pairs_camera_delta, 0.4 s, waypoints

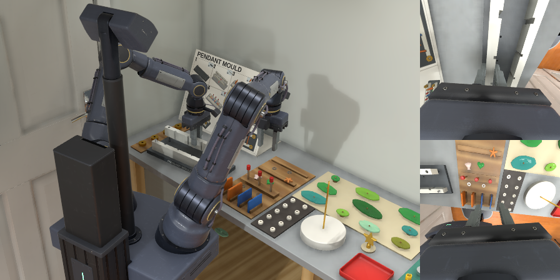R 184 14 1937, 0 86 52, 84 28 -47, 40. L -50 2 2249, 0 86 52, -62 40 -67, 18. Camera 1236, 0 -85 -52

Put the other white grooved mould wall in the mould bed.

R: position x=+0 y=+0 z=+0 | L: position x=+0 y=+9 z=+5 grip=-18
